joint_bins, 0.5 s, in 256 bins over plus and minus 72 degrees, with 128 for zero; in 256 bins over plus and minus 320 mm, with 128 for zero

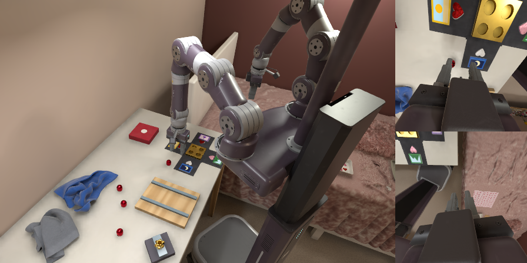R joints 10 4 38 113 0 26 -52, 346 -238 1036, 0 0 -100, 66 -75 -1, 20. L joints -3 59 13 109 -8 -1 -50, 390 172 839, 0 0 -100, -87 -49 0, 42. Torso joints 812. Base. Camera -305 694 1676, 57 -52 -63, -62 -78 9

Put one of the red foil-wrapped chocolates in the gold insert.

128 128 128 128 128 128 128 53 138 129 139 116 124 128 122 115 128 128 128 128
